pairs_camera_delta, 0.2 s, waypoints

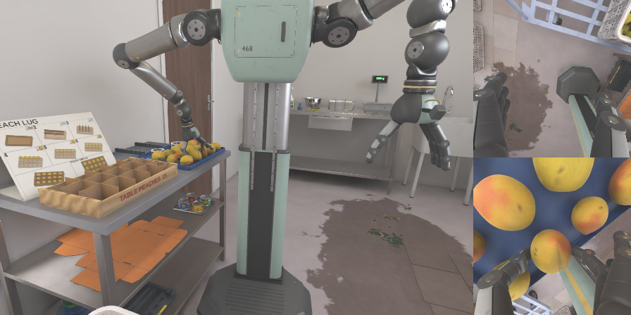R -216 -19 1419, 17 90 40, 79 -37 49, 56, tips 0 -39 145, 23 91 138, 0 35 146, -23 90 139. L 390 2 630, -2 96 27, -98 -7 17, 126, tips 0 76 145, 23 -74 147, 0 -74 147, -23 -74 147. Base. Camera 421, 2 -96 -27

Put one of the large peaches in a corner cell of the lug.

R: position x=-1 y=-25 z=-8 rotation rx=+0.1 ry=+0.0 rz=+0.0 grip=-16 thumb thumb_x=+0 thumb_y=+14 thumb_z=-2 index index_x=+0 index_y=-7 index_z=+4 middle middle_x=+0 middle_y=-19 middle_z=-4 ring ring_x=+0 ring_y=-2 ring_z=+1 | L: position x=+0 y=+0 z=+0 | base forward=+0 left=+0 turn_left=+0.0
